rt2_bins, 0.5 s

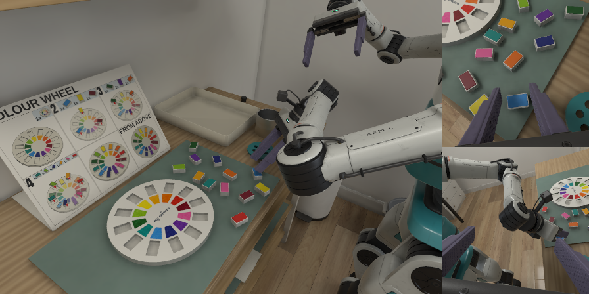R 400 -38 340, -27 81 -52, 90 2 -43, 128. L 467 183 63, 41 39 -83, 69 -72 0, 45. Base. Camera 193 780 576, 46 -67 -58, -81 -59 4

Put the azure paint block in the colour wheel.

0 128 128 128 128 128 128 0 128 127 106 128 128 130 165 128 128 128
